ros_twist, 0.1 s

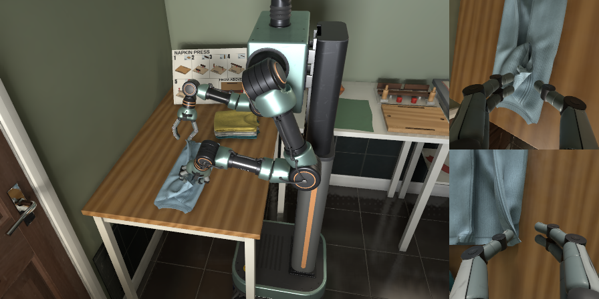R 482 -129 839, 18 29 -94, 96 14 23, 34, tips 0 -26 145, 12 25 146, -12 25 147. L 351 171 857, 43 -32 -84, -90 -12 -42, 32, tips 0 25 145, 12 -24 146, -12 -24 146. Base. Camera -28 1102 1740, 20 -77 -60, -98 -21 -5

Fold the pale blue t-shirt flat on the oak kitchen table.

right_twist: {linear: {x: 0.000, y: 0.000, z: 0.000}, angular: {x: -0.03, y: 0.13, z: -0.01}}
right_gripper: {position: 0.035}
right_thumb: {thumb_x: 0.000, thumb_y: 0.000, thumb_z: 0.000}
right_index: {index_x: 0.000, index_y: 0.000, index_z: 0.000}
right_middle: {middle_x: 0.000, middle_y: 0.000, middle_z: 0.000}
left_twist: {linear: {x: -0.017, y: 0.018, z: 0.032}, angular: {x: 0.00, y: 0.17, z: -0.09}}
left_gripper: {position: 0.032}
left_thumb: {thumb_x: 0.000, thumb_y: 0.000, thumb_z: 0.000}
left_index: {index_x: 0.000, index_y: 0.000, index_z: 0.000}
left_middle: {middle_x: 0.000, middle_y: 0.000, middle_z: 0.000}
cmd_vel: {linear: {x: 0.000, y: 0.000}, angular: {z: 0.00}}
